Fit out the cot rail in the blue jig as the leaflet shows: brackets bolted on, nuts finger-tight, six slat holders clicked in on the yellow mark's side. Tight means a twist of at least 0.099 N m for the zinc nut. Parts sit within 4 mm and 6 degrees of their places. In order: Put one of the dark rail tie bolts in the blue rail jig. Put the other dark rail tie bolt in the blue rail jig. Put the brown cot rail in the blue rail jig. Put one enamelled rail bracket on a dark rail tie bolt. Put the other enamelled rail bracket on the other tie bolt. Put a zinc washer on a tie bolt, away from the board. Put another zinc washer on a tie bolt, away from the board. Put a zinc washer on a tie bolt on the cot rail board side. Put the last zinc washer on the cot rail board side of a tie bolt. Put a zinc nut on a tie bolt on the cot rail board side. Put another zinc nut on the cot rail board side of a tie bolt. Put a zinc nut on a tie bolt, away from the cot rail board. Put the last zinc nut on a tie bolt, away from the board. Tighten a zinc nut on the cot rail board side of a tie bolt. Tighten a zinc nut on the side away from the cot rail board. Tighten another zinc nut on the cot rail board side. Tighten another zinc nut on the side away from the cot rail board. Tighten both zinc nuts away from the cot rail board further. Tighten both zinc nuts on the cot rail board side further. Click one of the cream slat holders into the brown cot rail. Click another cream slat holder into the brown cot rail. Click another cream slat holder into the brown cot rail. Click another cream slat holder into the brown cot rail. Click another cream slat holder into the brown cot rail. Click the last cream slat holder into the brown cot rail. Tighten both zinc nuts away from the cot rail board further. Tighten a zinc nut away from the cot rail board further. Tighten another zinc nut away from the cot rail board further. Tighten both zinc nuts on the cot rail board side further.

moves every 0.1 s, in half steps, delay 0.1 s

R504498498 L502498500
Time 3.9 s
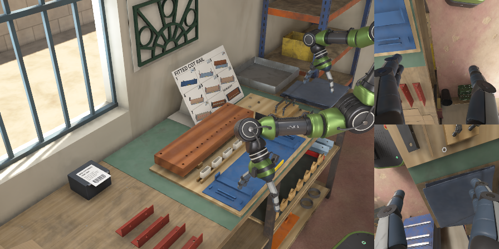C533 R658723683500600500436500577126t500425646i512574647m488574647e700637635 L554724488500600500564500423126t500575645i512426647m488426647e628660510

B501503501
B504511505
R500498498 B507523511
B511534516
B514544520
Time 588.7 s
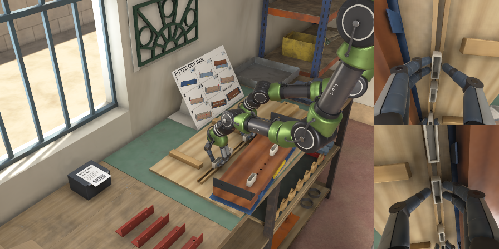C533 R562746612505600495578493438020t500481645i512519646m488517646e648662570 L525746565500600500422500562018t500518645i512483647m488482647e591663490

Rt500504500i500496500m500496500 Lt500495500i500506500m500506500
Rt500504500i500496500m500495500 Lt500499500i500501500m500506500
Rt500499500i500496500m500499500 Lt500493497i500506497m500505497
Rt500501500i500500501 Lt500481491i500516493m500514493
Rt500512495i500491497m500490496 Lt500470483i500524488m500522488
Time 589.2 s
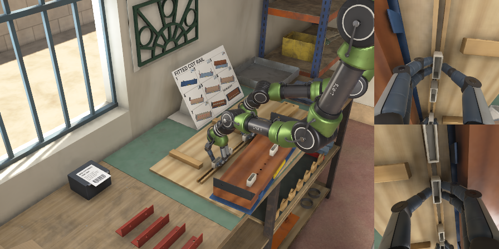C533 R562746611505600495578493438015t500483646i512515647m488514647e648662570 L525746565500600500422500562013t500516646i512486647m488486647e591663490

Rt500525488i500483492m500481491 Lt500469481i500526487m500525487
Rt500531481i500475487m500474486 Lt500470482
Rt500529483i500476488m500474487 Lt500471483
hold
hold
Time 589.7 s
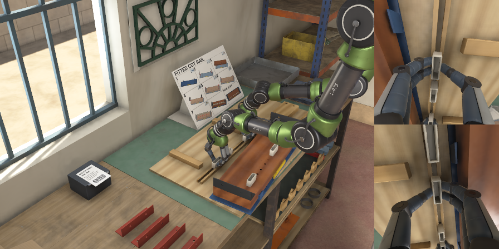C533 R562746611505600495578493438010t500487644i512514646m488514646e648662570 L525746565500600500422500562010t500513644i512486647m488486646e591663490

hold
hold
L500496500
hold
hold
L500498500t500472484i500527486
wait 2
R502472498 L502474500
R507442495 L504448496
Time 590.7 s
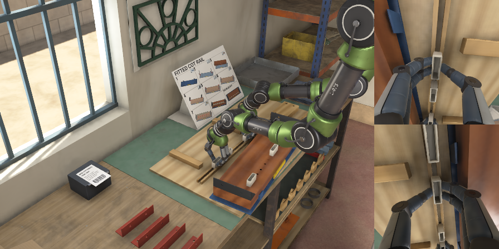C533 R562746611505600495578493438010t500487644i512514646m488514646e648662570 L525746565500600500422500562010t500513644i512486647m488486646e591663490

R522414480 L515420490
R544408463500498498500 L533410478
R573426438498494496500 L565424455498496498500
R598456416497490494500 L594446438496494496500
R614486402495488493500 L613474424495492493500
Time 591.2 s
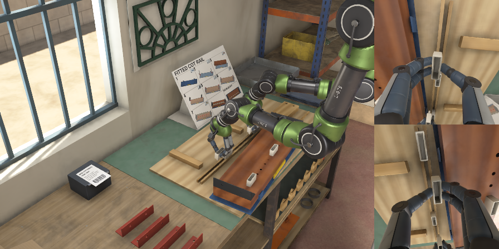C533 R567731607505600496579493439010t500487644i512514646m488514646e658665565 L529732562500600500421500562010t500513644i512486647m488486646e596665483

R614502402493488493500 L620492421495492493500
R598506416493490493500 L615504422495490493500
R576506436495492493500 L609506428495490493500
R547504459t500527485i500475487 L589506440
L570504452496494496500
